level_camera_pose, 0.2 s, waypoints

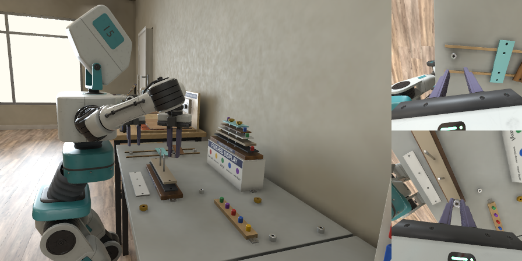R -77 312 1044, 0 100 0, 97 -1 -23, 21. L -351 400 1523, 1 100 0, 85 -1 53, 45. Base. Camera 477, 1 20 98, 100 -4 0
R481578511500600500597499477021 L412600631501600500585499553045 B500500500

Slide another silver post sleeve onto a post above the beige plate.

R474575522500600500598500479000 L407602638500600500583500555045
